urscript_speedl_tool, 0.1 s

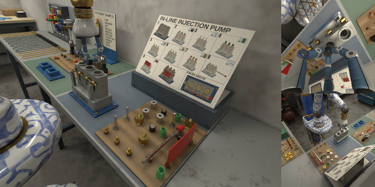R -188 232 596, 1 100 0, 42 0 91, 19, tips 0 -18 146, 15 8 146, -14 9 146. Base. Camera 1237, 4 54 84, 100 -7 0

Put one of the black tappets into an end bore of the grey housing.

speedl(in_tool([0.158, 0.064, 0.000, 0.00, 0.00, 0.00]), a=5)
rq_move(248)
set_thumb([0.000, 0.000, 0.000])
set_index([0.000, 0.000, 0.000])
set_middle([0.000, 0.000, 0.000])
set_base([0.000, 0.000, 0.00])
